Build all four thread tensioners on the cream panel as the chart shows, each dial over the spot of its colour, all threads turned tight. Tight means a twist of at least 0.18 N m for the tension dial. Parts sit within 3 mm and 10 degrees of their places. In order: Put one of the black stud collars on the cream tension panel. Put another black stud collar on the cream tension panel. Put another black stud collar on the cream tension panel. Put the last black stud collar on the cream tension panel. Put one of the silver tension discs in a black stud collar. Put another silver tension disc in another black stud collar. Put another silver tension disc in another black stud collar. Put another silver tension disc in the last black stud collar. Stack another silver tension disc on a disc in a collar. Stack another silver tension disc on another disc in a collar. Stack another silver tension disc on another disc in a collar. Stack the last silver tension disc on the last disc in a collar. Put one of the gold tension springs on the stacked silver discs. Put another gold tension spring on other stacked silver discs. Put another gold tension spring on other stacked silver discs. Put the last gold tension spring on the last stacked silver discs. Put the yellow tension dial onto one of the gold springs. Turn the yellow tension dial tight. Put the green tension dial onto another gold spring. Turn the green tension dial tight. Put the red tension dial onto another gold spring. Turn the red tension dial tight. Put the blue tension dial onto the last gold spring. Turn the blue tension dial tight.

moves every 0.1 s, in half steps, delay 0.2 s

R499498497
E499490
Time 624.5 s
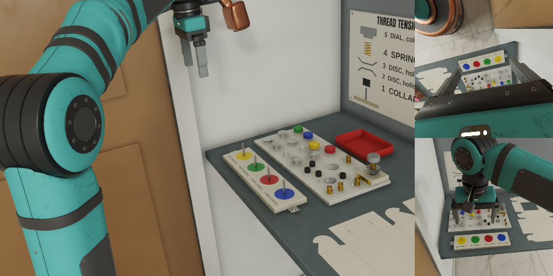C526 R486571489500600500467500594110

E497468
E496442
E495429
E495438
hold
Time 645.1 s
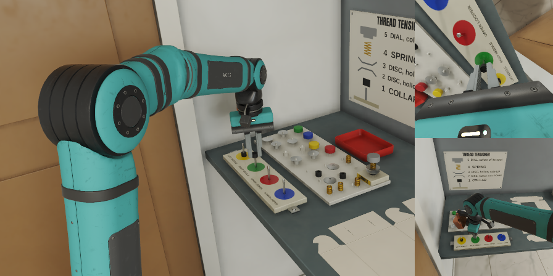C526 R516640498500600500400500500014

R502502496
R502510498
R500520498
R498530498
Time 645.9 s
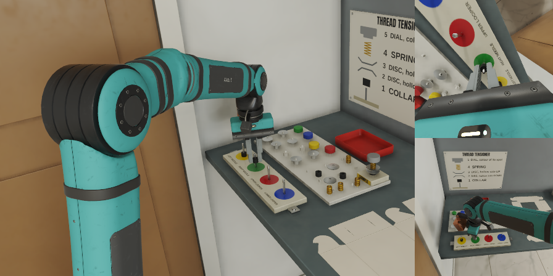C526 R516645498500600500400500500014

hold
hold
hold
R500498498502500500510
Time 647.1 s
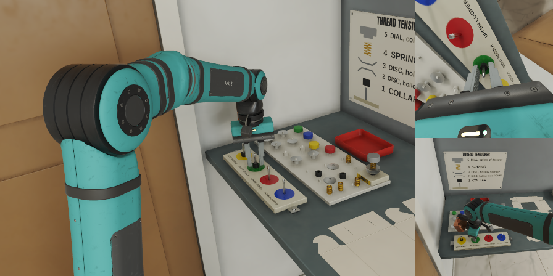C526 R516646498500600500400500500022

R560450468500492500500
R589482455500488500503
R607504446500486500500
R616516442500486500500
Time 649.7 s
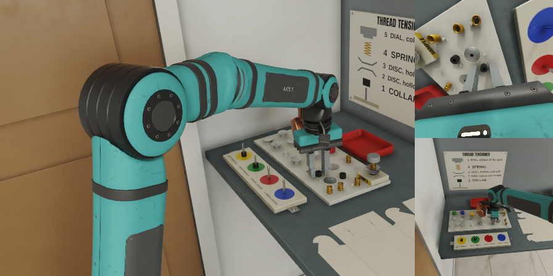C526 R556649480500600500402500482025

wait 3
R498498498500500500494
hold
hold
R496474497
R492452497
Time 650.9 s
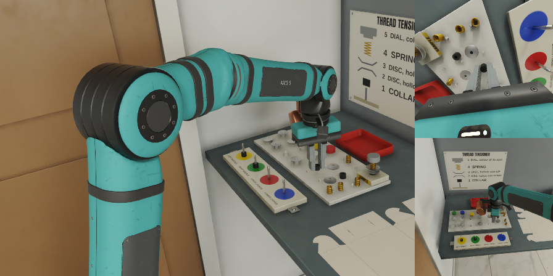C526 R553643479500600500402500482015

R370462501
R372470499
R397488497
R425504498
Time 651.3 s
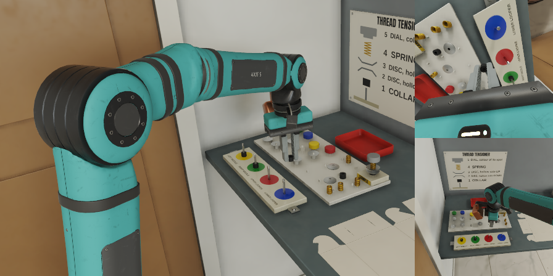C526 R535635480501600500402501482015

R458520498
R480526498
R492522499
R498516498
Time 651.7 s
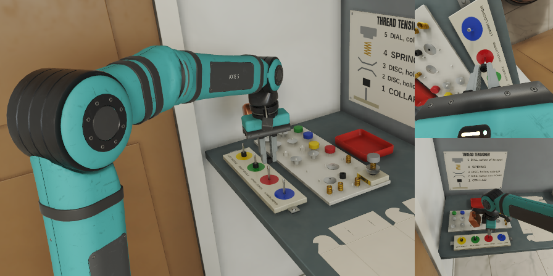C526 R524636480500600500402500482015

hold
hold
hold
hold
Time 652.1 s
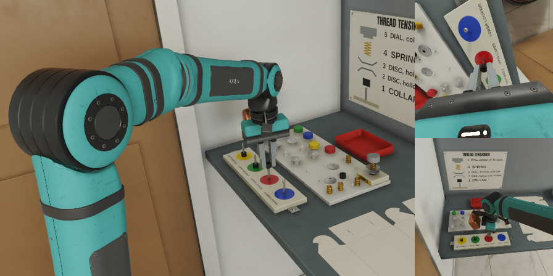C526 R523638480500600500402500482015

R499502496
R499508496
R498508498
R498504502
R496502501
R496502499
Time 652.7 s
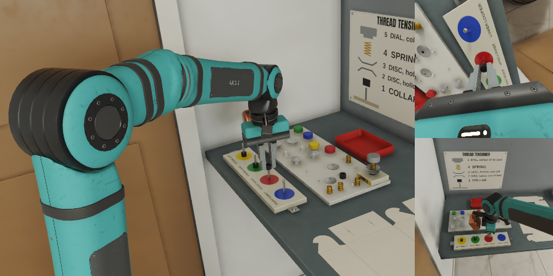C526 R523640480500600500402500482015

R498500498
R502500498
R502508498
R500520498
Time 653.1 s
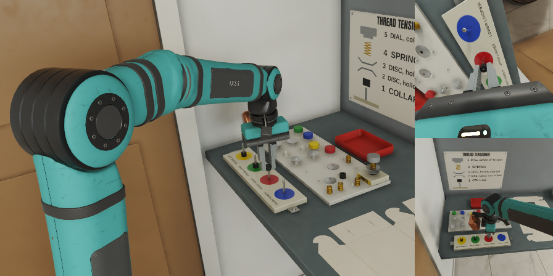C526 R523640480500600500402500482015

R498532498
R498538498
R498532498
R498522498
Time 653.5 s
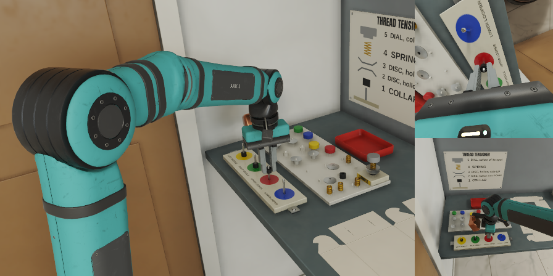C526 R523643480500600500402500482015

R498510498500500500504
hold
hold
R498498498
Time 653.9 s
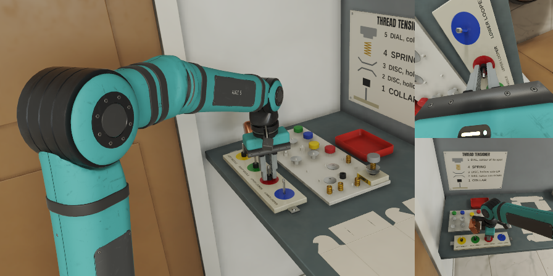C526 R523648480500600500402500482015

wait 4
R498498498500500500510
R498498498500500500508
hold
hold
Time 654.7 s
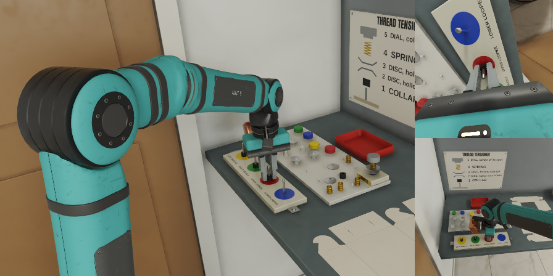C526 R523648480500600500402500482016

R500484498
R500464498
R505438497
R515416495
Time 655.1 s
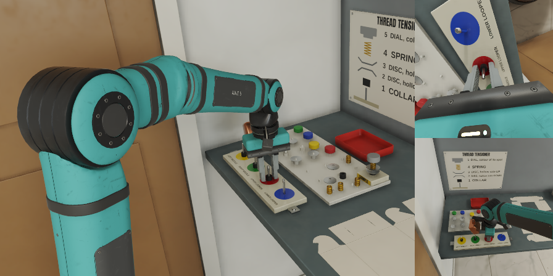C526 R523648480500600500402500482023

R540422491
R573450489
R605482485500500500503
R623504482
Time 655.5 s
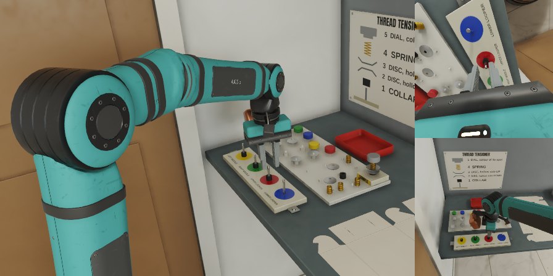C526 R527636479500600500402500482023

R634512480
R636516478
R634514478
R628514479
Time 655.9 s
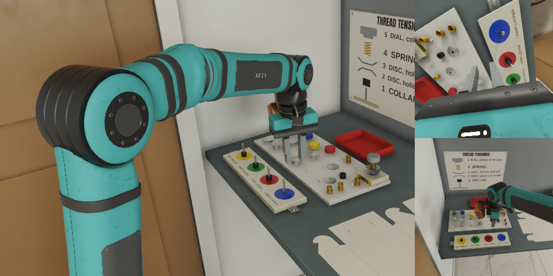C526 R546636477499600500402499482026

R607516483
R577520488
R546522492
R521518494
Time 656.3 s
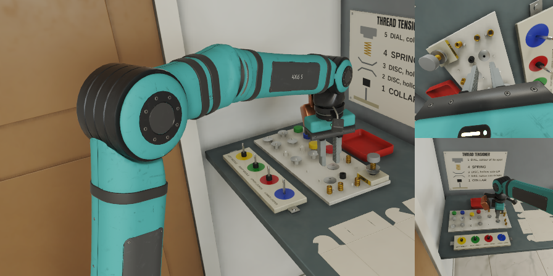C526 R564639475499600500402499482026

R509512496
hold
hold
hold
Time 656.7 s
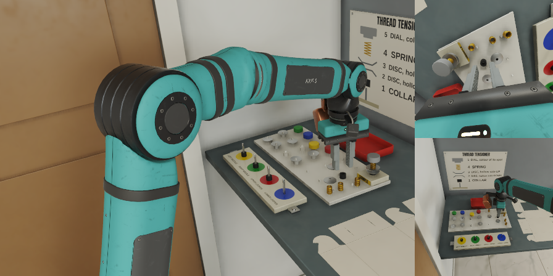C526 R570642474500600500402500482026

hold
R498512498
R498526498
R498532498
R500526500
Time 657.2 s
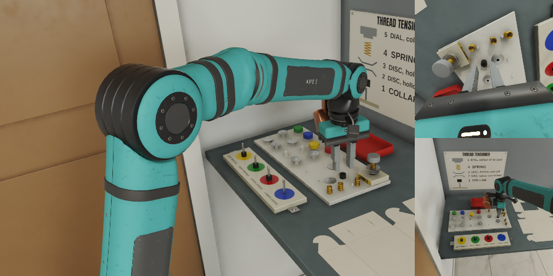C526 R570644474500600500402500482026

hold
R498504498
hold
R498496498500500500484
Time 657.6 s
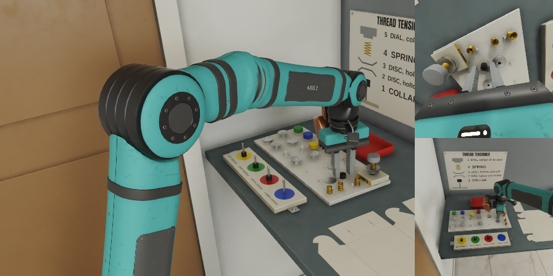C526 R570648474500600500402500482026

hold
hold
R498498498
R498498498502500500494
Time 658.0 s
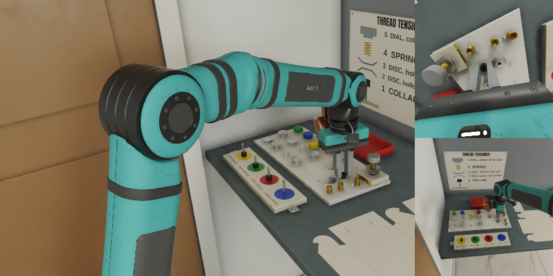C526 R570648474500600500402500482015

hold
hold
hold
R498476498
R493454495
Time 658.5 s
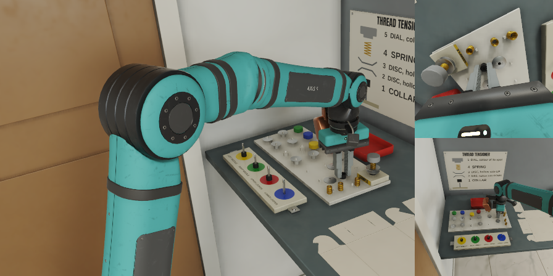C526 R570648474500600500402500482015

R470434488
R441428479
R410440471
R389454463
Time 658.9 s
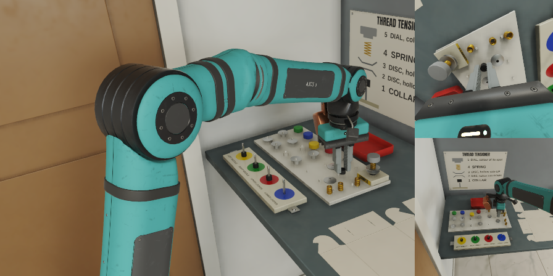C526 R569643473500600500402500482015

R377468461
R373474460
R375476461
R381480462500500500500
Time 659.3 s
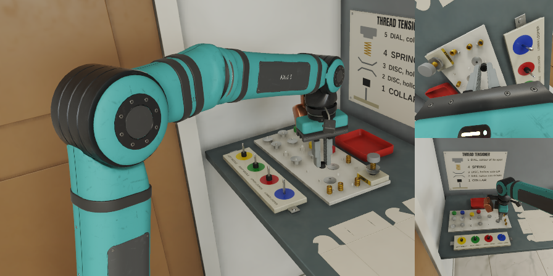C526 R553635469500600500402500482015

R406494468
R435510478
R464522487
R483528493
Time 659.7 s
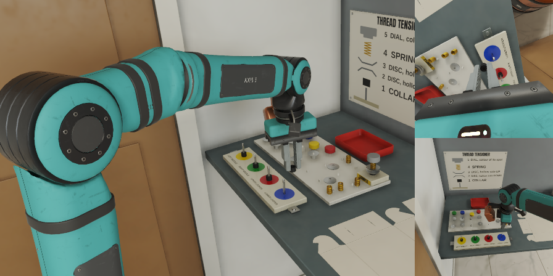C526 R535632463501600500402501482015

R493522495
R496516497
hold
hold
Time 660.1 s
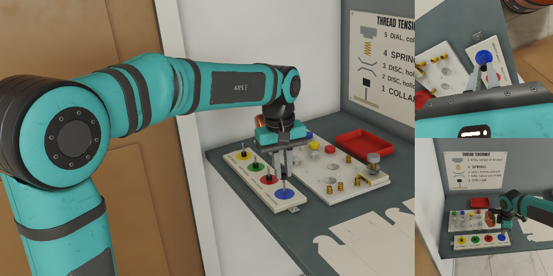C526 R530636462500600500402500482015

R500498498
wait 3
R499502496
R499506494
R498508498
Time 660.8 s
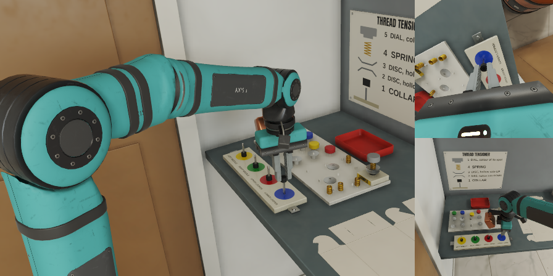C526 R530638462500600500402500482015

R498504502
R496502501
R496500499
R498500498
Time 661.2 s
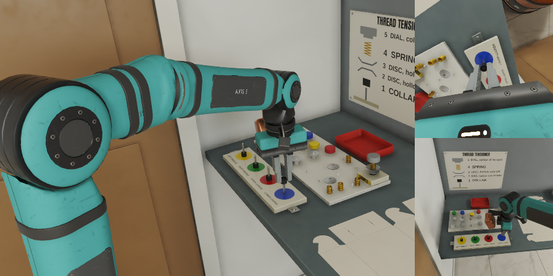C526 R530639462500600500402500482015

R502500498
R502510498
R500520498
R498532498
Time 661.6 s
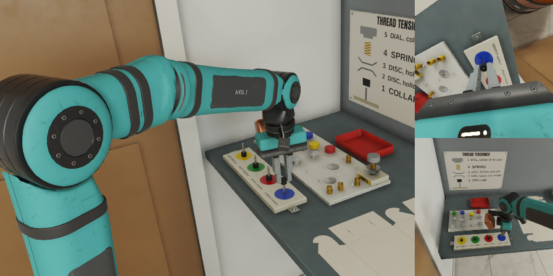C526 R530639462500600500402500482015

R498538498
R498534498
R498524498
hold
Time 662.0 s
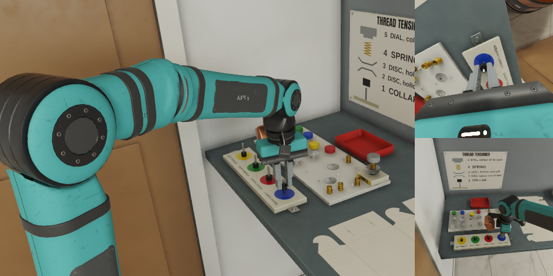C526 R530644462500600500402500482015

hold
hold
hold
R498498498500500500510
R498498498500500500508
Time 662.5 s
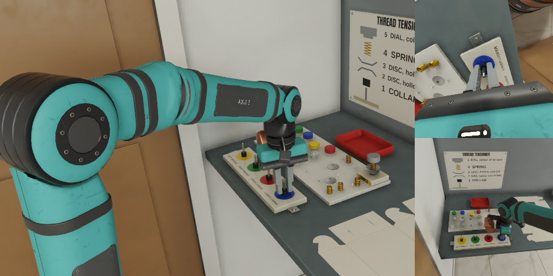C526 R530647462500600500402500482015

hold
hold
R498486498
R498464498
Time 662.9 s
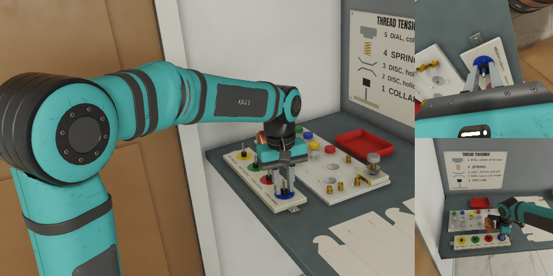C526 R530647462500600500402500482023

R501442506500502500500
R505430519500506500500
R512438547500512500500
R521462579500518500500
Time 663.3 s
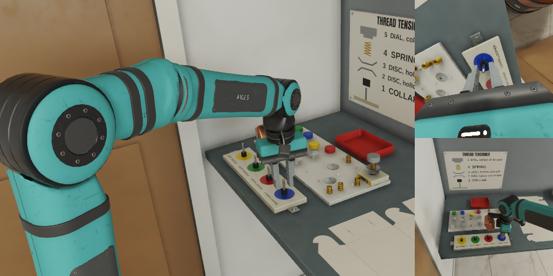C526 R530642462500600500402500482023

R528486606500524500519
R530502623500528500500
R532508630500528500500
R533508632500528500500
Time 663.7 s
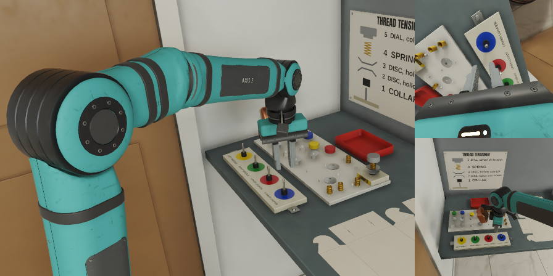C526 R534636475500600500400500492035

R534508633502530500500
R535508631502530500500
R532508632502530500500
R532506631502530500500
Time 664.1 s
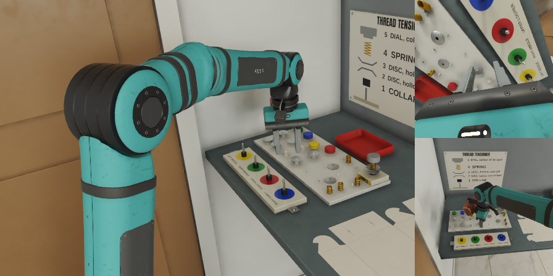C526 R539638496500600499400500508042

R531506631502528500500
R530506625502528500500
R524510603500522500500
R518518574499516498500
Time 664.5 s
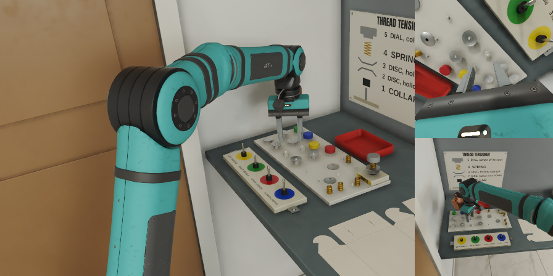C526 R544639517500600500403500524042

R511520543499510498500
R504516520
R502510506502502499500
hold
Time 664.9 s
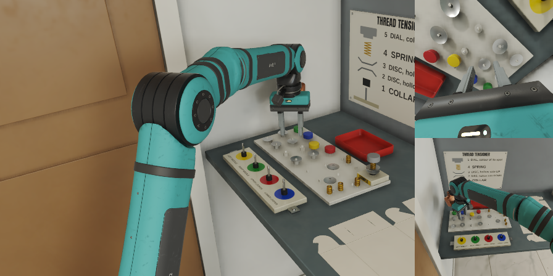C526 R547642529500600499406500533042

hold
hold
hold
R499512498
R499526498
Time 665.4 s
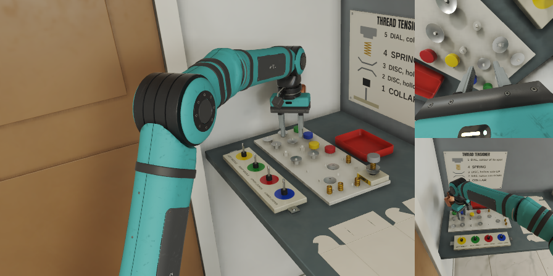C526 R548644530500600500406500534042

R499532498
R499526498
hold
hold
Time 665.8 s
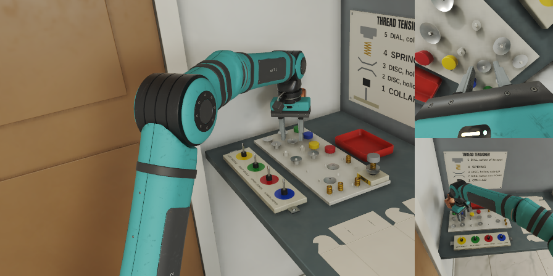C526 R548648530500600500406500534042

hold
R499498498500500500484
hold
hold
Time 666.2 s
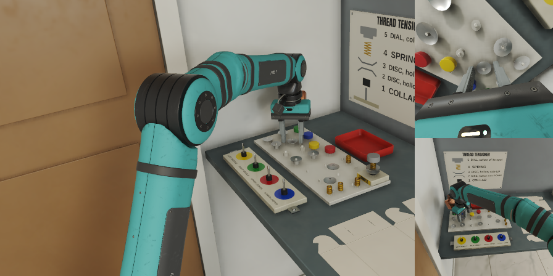C526 R548649530500600500406500534041

hold
hold
R499496498500500500494
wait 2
R497474497
R492452494
R467434486
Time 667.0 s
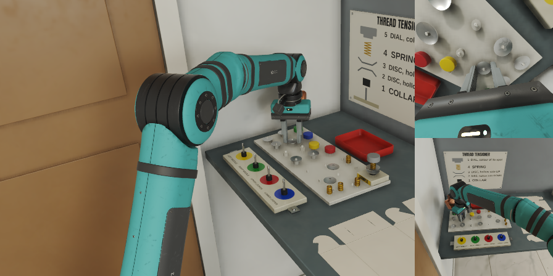C526 R548649530500600500406500534030

R438432475
R405444466
R383458459
R373470454
